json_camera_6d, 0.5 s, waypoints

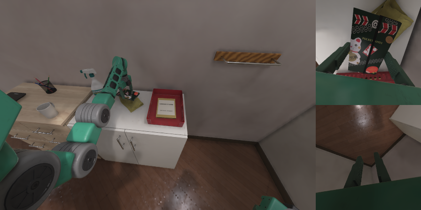R 353 373 356, 16 59 79, -65 -54 53, 30. L -243 -92 844, 0 70 71, 41 -65 64, 94. Base. Head 62 46. Camera 766, 0 -70 -72
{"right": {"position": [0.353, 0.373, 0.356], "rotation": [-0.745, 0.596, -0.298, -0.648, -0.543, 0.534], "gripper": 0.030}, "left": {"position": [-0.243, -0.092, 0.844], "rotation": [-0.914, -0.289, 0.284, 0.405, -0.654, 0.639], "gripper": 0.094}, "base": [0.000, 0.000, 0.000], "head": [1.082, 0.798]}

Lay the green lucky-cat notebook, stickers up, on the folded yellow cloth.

{"right": {"position": [0.353, 0.373, 0.356], "rotation": [-0.745, 0.596, -0.298, -0.648, -0.543, 0.534], "gripper": 0.030}, "left": {"position": [-0.241, -0.093, 0.862], "rotation": [-0.752, -0.472, 0.459, 0.659, -0.539, 0.525], "gripper": 0.085}, "base": [0.000, 0.000, 0.000], "head": [1.081, 0.798]}
